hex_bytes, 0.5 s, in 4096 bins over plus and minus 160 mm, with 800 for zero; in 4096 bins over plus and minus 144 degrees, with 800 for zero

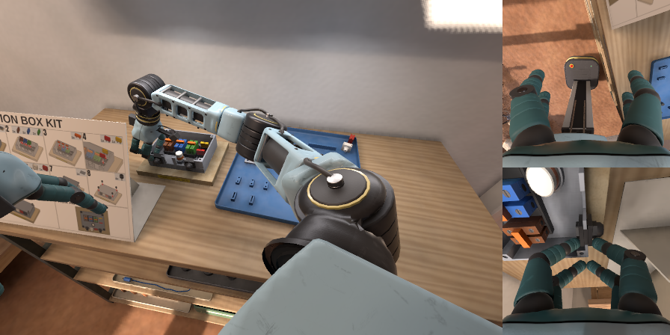R -322 462 526, -33 94 6, -23 -2 -97, 14, tips 19 -15 129, 19 15 129, -19 8 127, -19 -8 127. L -277 277 145, 0 100 0, 51 0 86, 112, tips 19 66 131, 19 -66 131, -19 -66 131, -19 66 131. Base. Head -59 45. Camera 543, 0 71 70, 100 0 0

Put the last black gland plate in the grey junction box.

90276763C802802807CFA7FF7D080480083180480086081E8007A081E800800800800800800000800800800800800800800800800800800800800800800800800
